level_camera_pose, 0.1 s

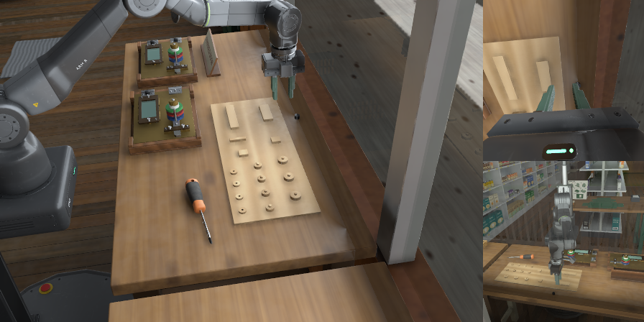R 84 749 1272, 0 100 0, 99 0 16, 35. Base. Camera 815, -3 61 79, 100 4 0
R521687568500600500599500516035 B500500500

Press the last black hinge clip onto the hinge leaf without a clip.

R529691566500600500599500516035
